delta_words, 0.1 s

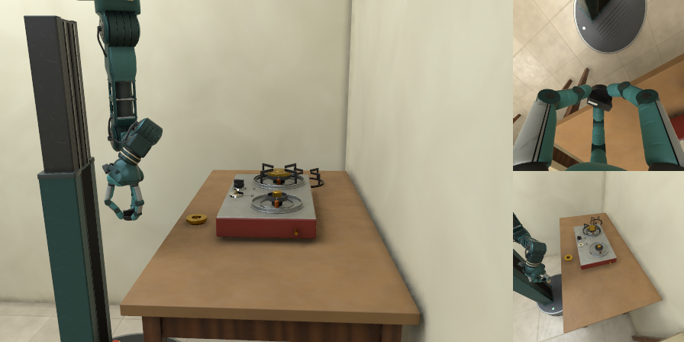R -372 424 1200, 0 100 0, 93 0 38, 29, tips 0 -21 151, 20 11 151, -21 12 152. Base. Camera 527, 0 24 97, 100 1 0

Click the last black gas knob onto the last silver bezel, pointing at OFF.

R right 17 up 5 away 9 ccw 7 close 15t500528483i464483475m538479471 B500500500
